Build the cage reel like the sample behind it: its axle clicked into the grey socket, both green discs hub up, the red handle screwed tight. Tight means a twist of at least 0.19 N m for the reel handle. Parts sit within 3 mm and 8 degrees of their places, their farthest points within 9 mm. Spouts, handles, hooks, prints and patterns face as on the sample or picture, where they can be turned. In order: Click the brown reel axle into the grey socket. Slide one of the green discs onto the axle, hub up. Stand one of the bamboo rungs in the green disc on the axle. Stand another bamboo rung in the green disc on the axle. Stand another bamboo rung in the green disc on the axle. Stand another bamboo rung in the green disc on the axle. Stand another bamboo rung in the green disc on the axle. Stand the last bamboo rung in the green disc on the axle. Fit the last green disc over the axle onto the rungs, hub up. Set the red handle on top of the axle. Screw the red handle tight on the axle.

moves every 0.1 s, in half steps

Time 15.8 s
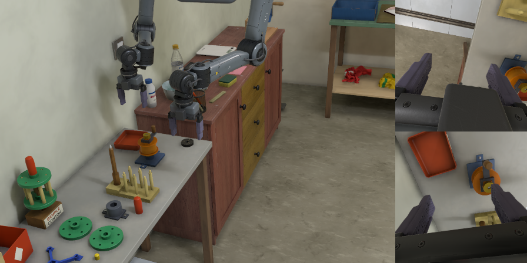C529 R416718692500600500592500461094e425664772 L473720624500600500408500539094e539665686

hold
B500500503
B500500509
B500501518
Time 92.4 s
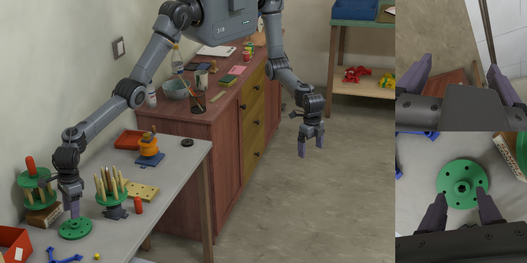C529 R372759567489599492439500579049e423682645 L593764652500600500421500439094e572707740

R499542499e500540500 L500544500e500540500
R500542500e500540500 L500540500e500540500
R500534500e501542501 L500532500e500540500
R500518500e500536503 L500518500e500532500
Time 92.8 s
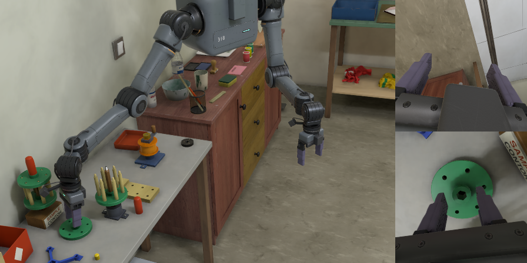C529 R371767567489599491439500579049e423691645 L593772652500600500421500439094e572716740

hold
hold
hold
hold
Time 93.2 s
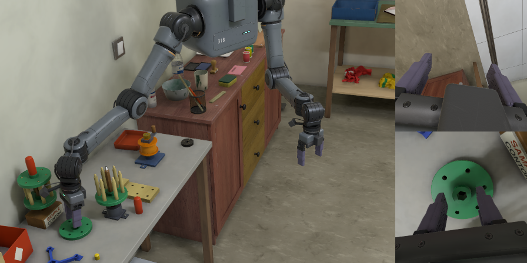C529 R372767567489599491439500579049e423693645 L593772652500600500421500439094e572718740

R500504500
R500512500
R501520501
R501522501
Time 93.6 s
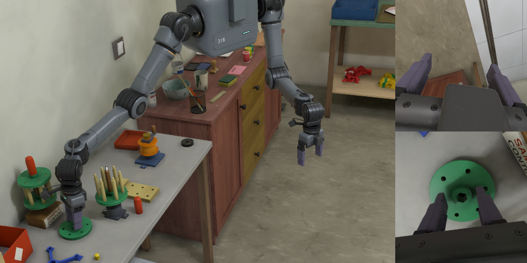C529 R372770567489599492439500579049e423693644 L593772652500600500421500439094e572718740

R500520503
R500510500
R500504500
R500502500500500500460
R500500500500500500460
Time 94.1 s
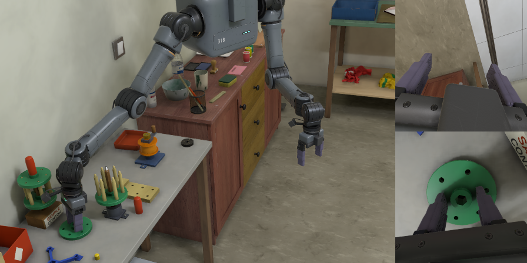C529 R372772567489599492439500580049e423692644 L593772652500600500421500439094e572718740

R500500500500500500460
hold
R500500500500500500467
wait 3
R500498500 L500498500
